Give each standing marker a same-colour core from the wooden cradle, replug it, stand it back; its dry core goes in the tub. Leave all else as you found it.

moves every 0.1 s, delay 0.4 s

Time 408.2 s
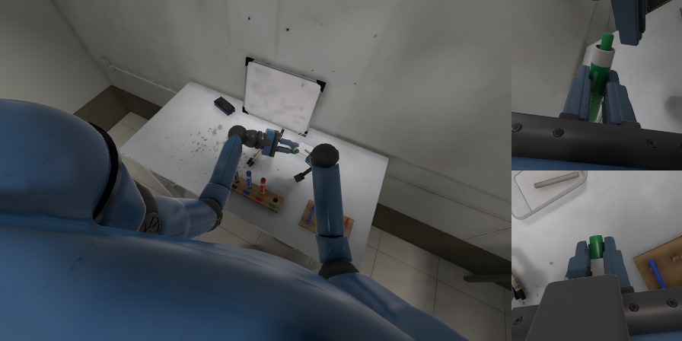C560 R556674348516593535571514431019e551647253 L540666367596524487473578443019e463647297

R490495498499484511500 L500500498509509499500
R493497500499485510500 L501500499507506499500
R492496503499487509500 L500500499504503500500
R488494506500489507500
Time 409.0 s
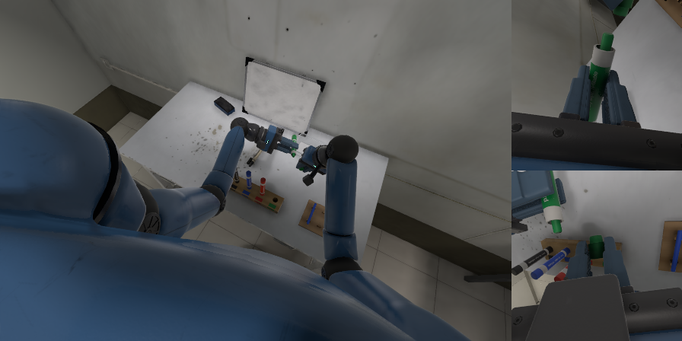C560 R540663345473591531587536467019e553646256 L540666366593526473466590471019e464643305

hold
hold
hold
hold
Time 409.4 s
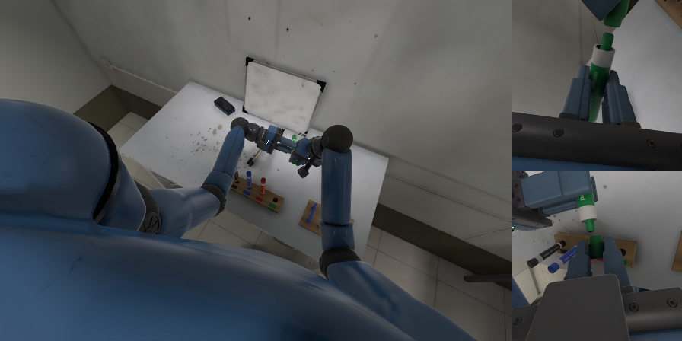C560 R535660349471591530587538469019e553644261 L540666366593526473466590471019e465643305

R500500501
R500501501
R501502503500499500500
R502502506
R502502508
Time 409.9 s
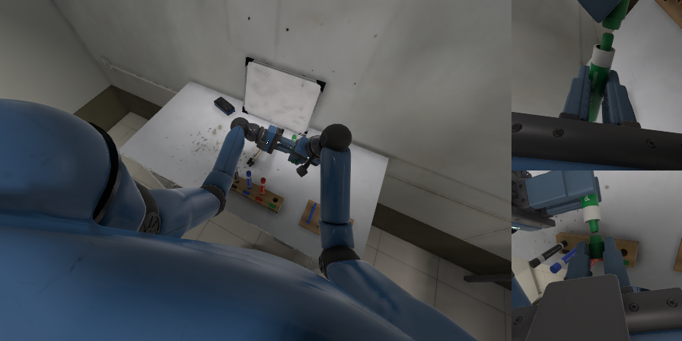C560 R534659350471591530587538469019e552643262 L540666366593526473466590471019e465643305

R501503509
R501503509
R501502507
R501501506
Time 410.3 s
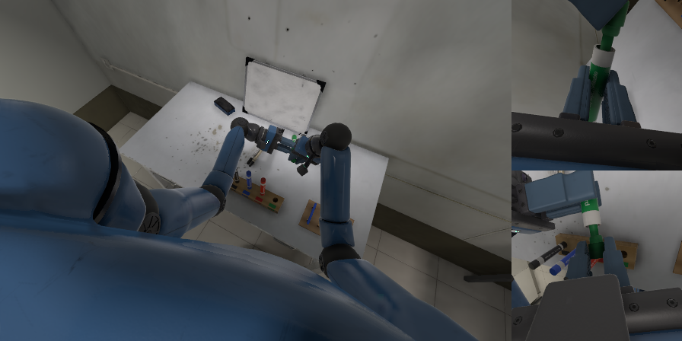C560 R535660352471591530587538469019e552643263 L540666366593526473466590471019e465643305

R501502505
hold
L500498496499502499500
R501501503
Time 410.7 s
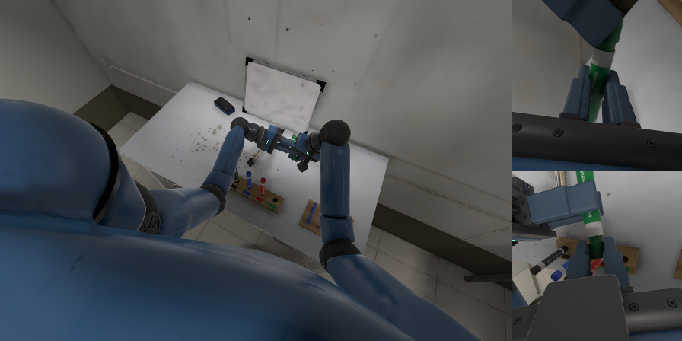C560 R535661355471591529587538469019e553642265 L540667366593526474466590471019e465643305

hold
hold
R501501502
R501500501
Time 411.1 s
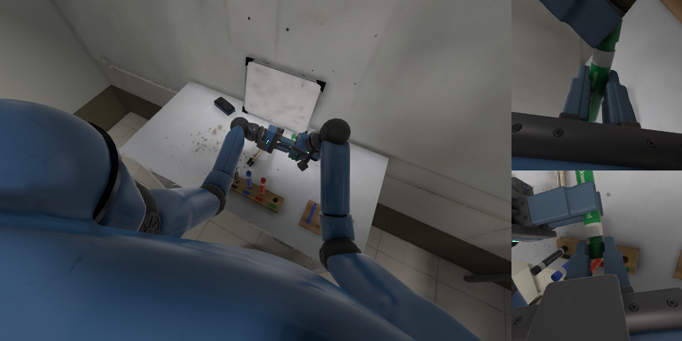C560 R535661355470591528587538469019e553641266 L540667367593526474467590471019e465643305

R500499499
R500499497
R500499496
R500499497
R500499498
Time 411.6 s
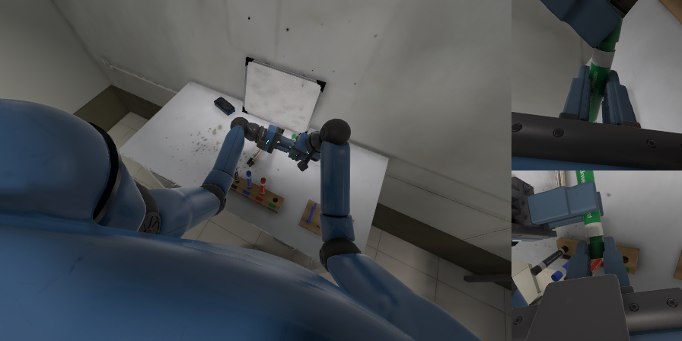C560 R535661355470591529587538469019e553641266 L540667366593526473467590471019e465643305

hold
hold
R499499500
R499499500500501499500
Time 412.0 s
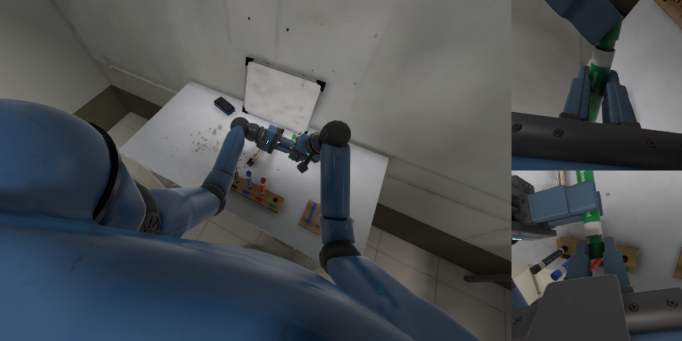C560 R535661354471591530587538469019e552642264 L540666366593525472467590471019e465643305

R499500501
R500501502
R501501504
R501501505
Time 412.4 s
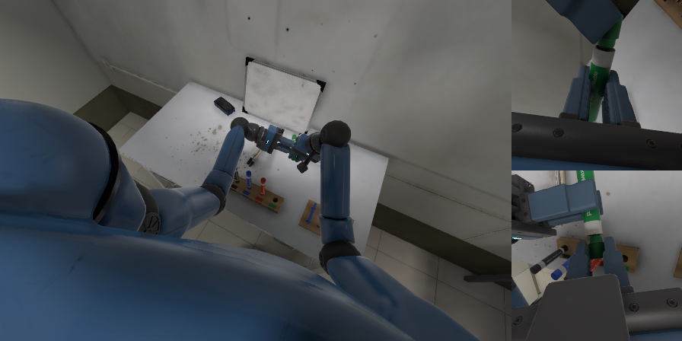C560 R535661354471591530587538469019e552642264 L540666366593525472467590471019e465643305

R501502505
R501502505
hold
hold
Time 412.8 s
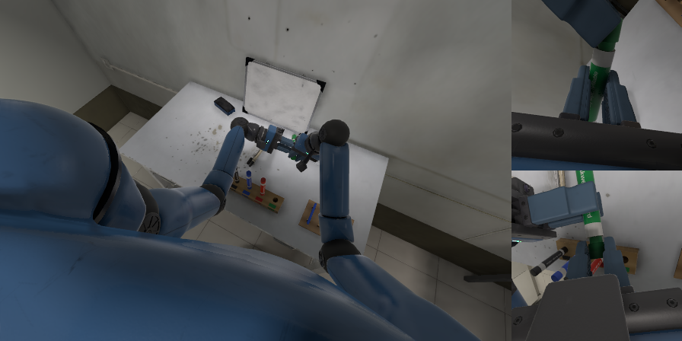C560 R535661355472591529587537468019e552641265 L540666366593526473467590471019e465643305

R501500503
R501500501503501499500
R500499499505501499500
R500499497505501499500 L500499496
R499498497504501499500
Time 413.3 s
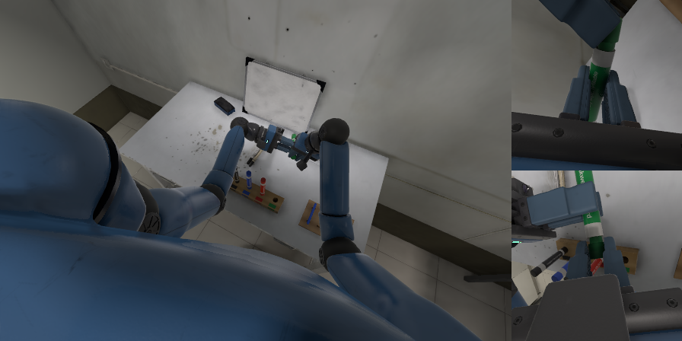C560 R535661355471592528587537468019e552641266 L540667367593526474467590471019e465643305

R499499497
hold
hold
hold
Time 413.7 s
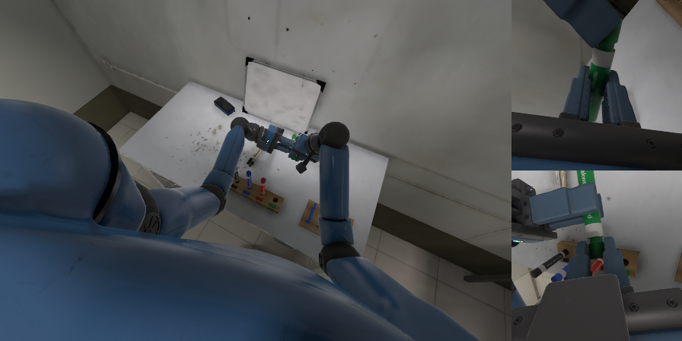C560 R535661354473590533587538469019e552643263 L540666366593525472467590471019e465643305

R500499500
hold
R500500501
R501500502
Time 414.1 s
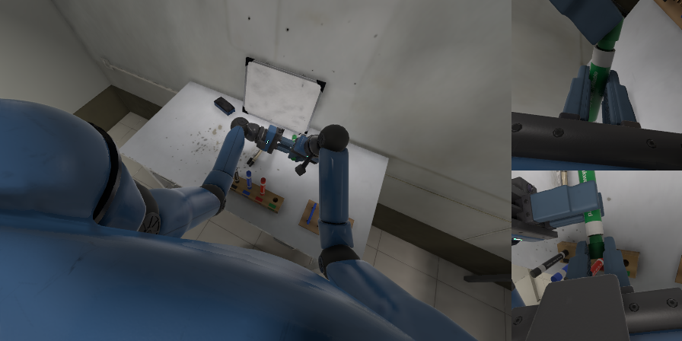C560 R535661354473590535587538470019e552643262 L540666366593525472467590471019e465643305

R501501504
R501502505
R501501504
R500500502
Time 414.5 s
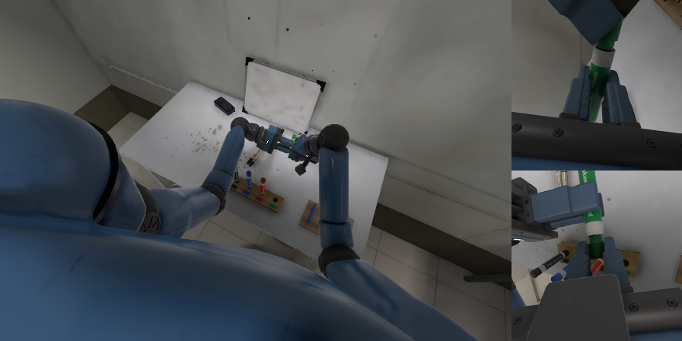C560 R535661354473590535587538470019e552643262 L540666366593525472467590471019e465643305

R500500501
hold
hold
R500500501 L500499498
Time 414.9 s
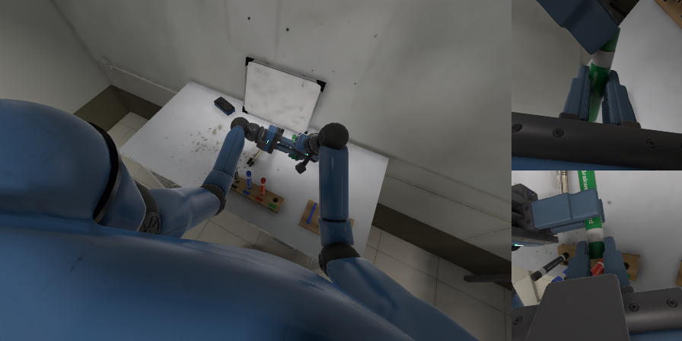C560 R535661356473590534587538470019e552643263 L540666366593525472467590471019e465643305

R500500502 L500499497
R501501504 L499498495
R501502506501501500500 L499498493
L500497492
R502502507 L500497492
hold
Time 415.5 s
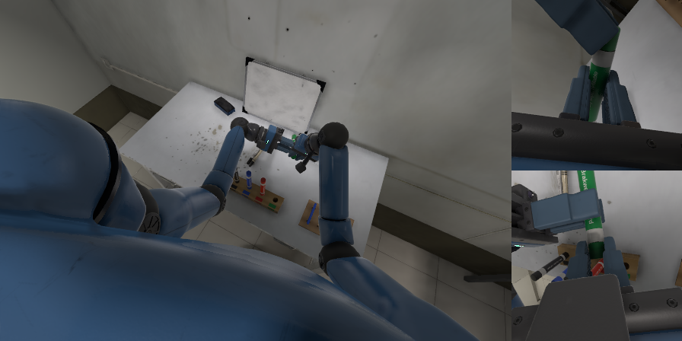C560 R535661356473590534588538470019e552642264 L540666366593526473467590471019e465643305

hold
hold
R501501505 L500499494
R501501503 L500499495
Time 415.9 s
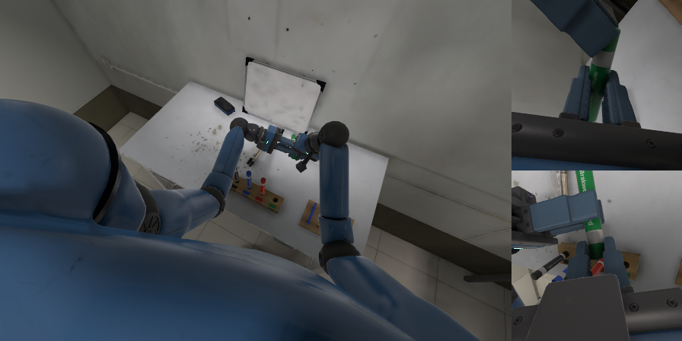C560 R535661356472590533587538470019e552642264 L540666366593526475467590471019e464644304

R500500501 L500500497
R500499500 L500500499
R500499500 L500500500
hold
hold
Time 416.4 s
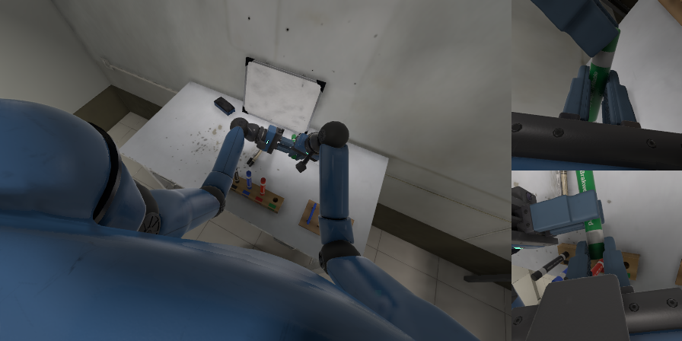C560 R535661356473590533587538469019e552642264 L540666366593526474467590471019e464644304

R500499499501499500515
hold
L500500500
R500499500500500500500
hold
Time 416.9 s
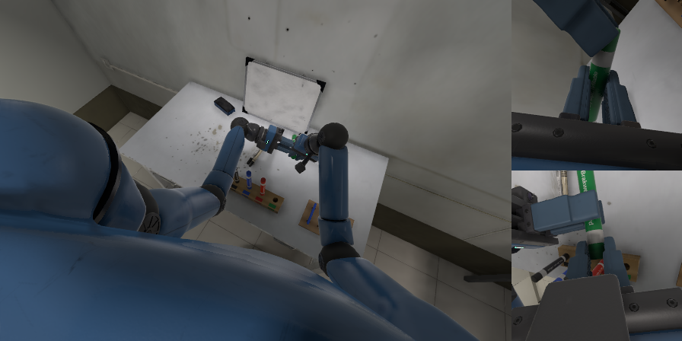C560 R535661356474590535587538469019e552643263 L540666366593526473467590471019e465643305

hold
R500499498
R500497495
R499493490
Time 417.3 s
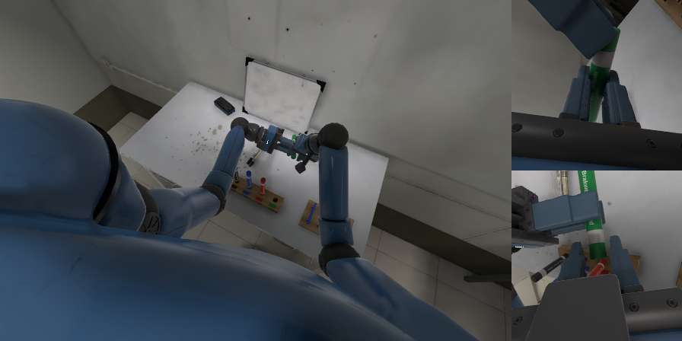C560 R535661356474590535587538469034e552643263 L540666366593525472467590471019e465643305

R499489485
R500489485
R500491489
R500495494 L500500500499499500500
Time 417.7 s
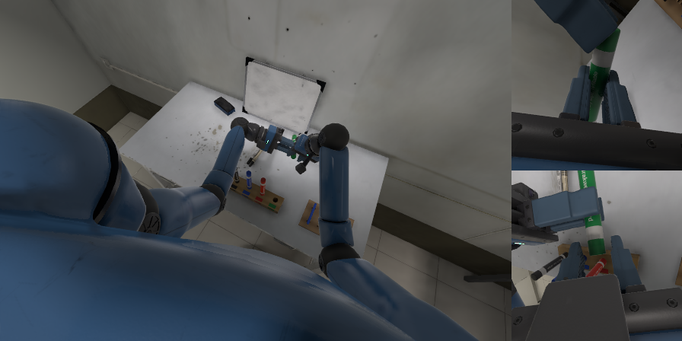C560 R535660355474590535587538469034e552643263 L540666366593525472467590471019e465643305

R500498499501499500500
R501499502503496500500 L500500501496496501500
R503498504506493500500 L500499501492493502500
R505497505509491500500 L500499501490490502500
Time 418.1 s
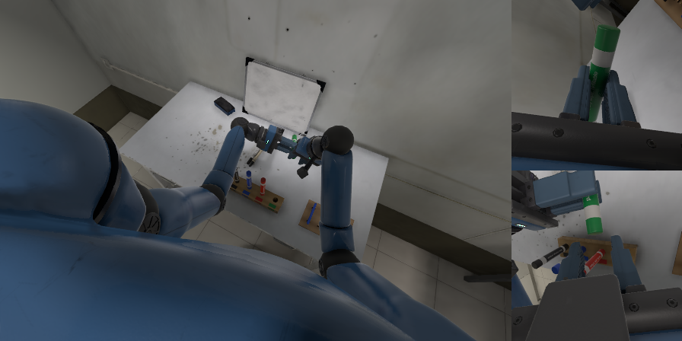C560 R535656349474590535587538469034e552644260 L540666366593525473467590470019e465643305

R506496506511490499500 L501499501489489501500
R506495507513489499500 L501499501488488501500
R506496508513489499500 L500499502487488502500
R506496508513490498500 L500500502487489502500
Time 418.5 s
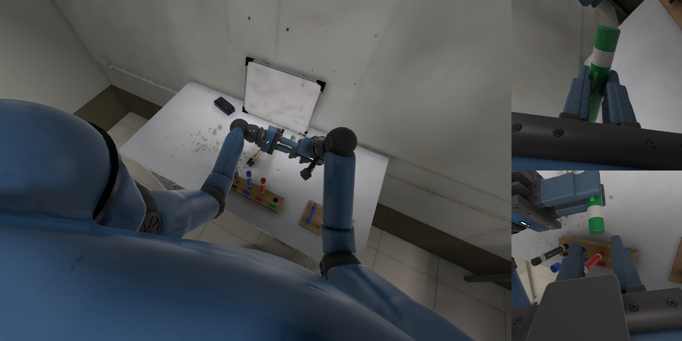C560 R536656350471587539589539479034e553645259 L540666366594525478468586461019e464644303

R506495508514491498500 L500500502488489502500
R507495507514491497500 L500500502488488502500
R506495507514491497500 L500500501488488502500
R506495508514492496500 L500500501488488502500
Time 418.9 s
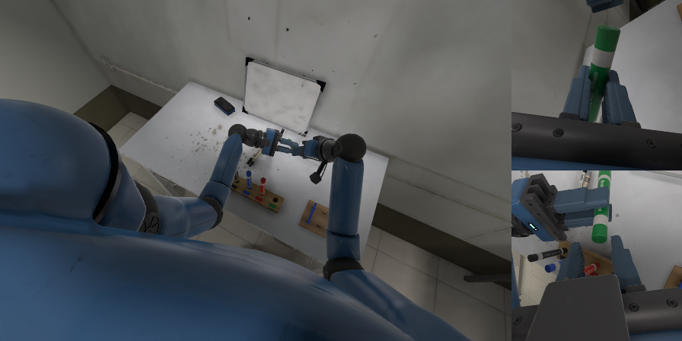C560 R539654354465580550592539501034e555646256 L540666367596525490474576440019e463647297

R507496508514493496500 L500499502488488501500
R506496507513495496500 L500500502488489501500
R505496505511496497500 L500500501489490502500
R503497503507497498500 L499501501491492502500
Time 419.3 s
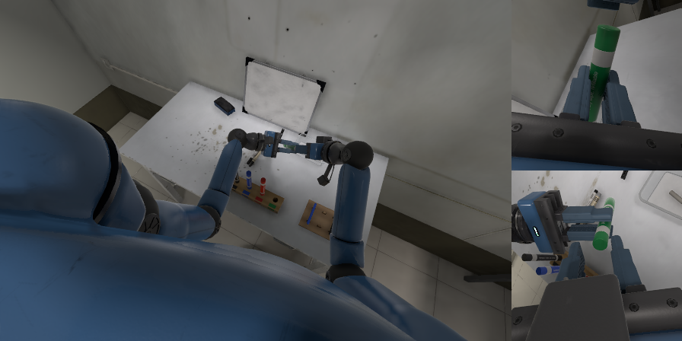C560 R542652357461570560592533522034e556647252 L540666368596528502484562423019e461649291

R502499502503499499500 L499500501495495501500
R501499501 L500500500498498500500
hold
hold
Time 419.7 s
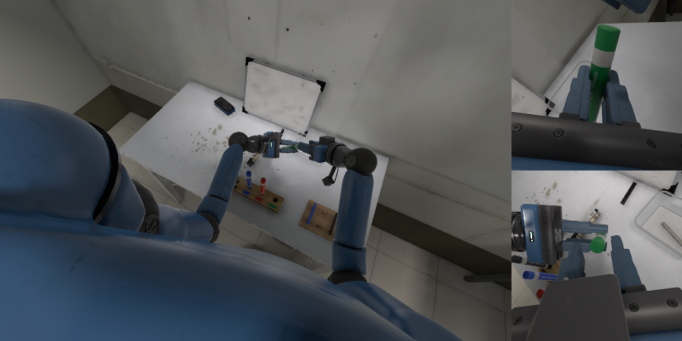C560 R544650360460560569591522534034e556648248 L540667368594532513496547412019e460650286

hold
R499501500
R498503502
R496508504
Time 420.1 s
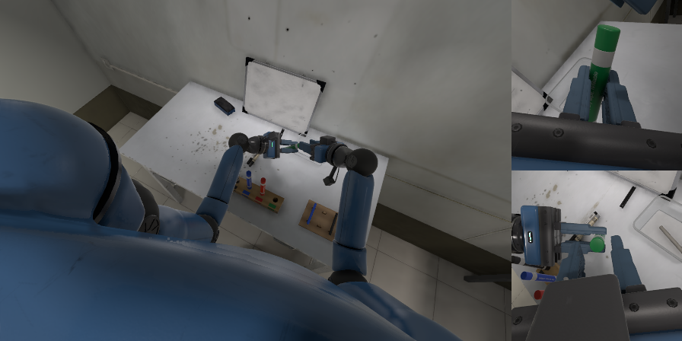C560 R544650360460559570591521534034e557649248 L540667369594532514499544410019e460650284

R495511505
R494512506
R494512506
R496508504
R498505502
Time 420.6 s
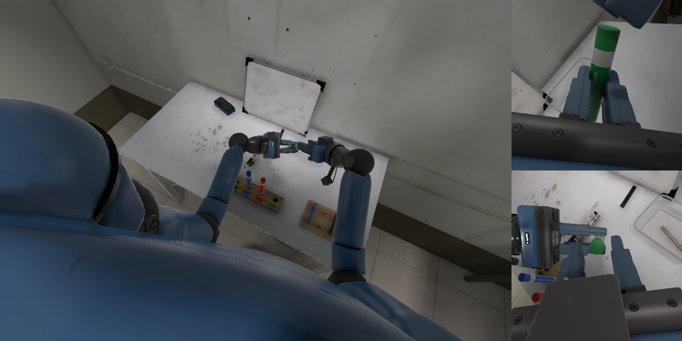C560 R543653362460559570591521534034e556649248 L540667369594532514498544410019e460650284

hold
hold
R500499499500500500466
hold
